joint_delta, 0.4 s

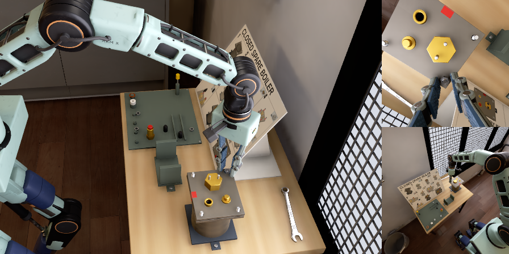R joints 14 48 14 72 -12 61 128, 638 -59 938, 1 0 -100, -81 59 -1, 22. Torso joints 361. Base. Camera 458 -718 1735, 8 71 -70, 100 -7 5

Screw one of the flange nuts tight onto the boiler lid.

R523507541497465509306500 B500500500
